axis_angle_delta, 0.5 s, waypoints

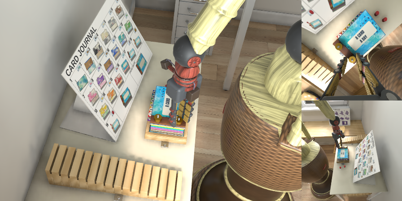R 302 224 901, 0 -1 -100, -42 -91 1, 32. Camera 99 953 1876, 24 -59 -77, -90 -43 5

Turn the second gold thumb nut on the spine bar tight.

position: 0.0 -0.1 -0.1; rotation: 0.21 0.20 -0.96 0.1; gripper: 0.0
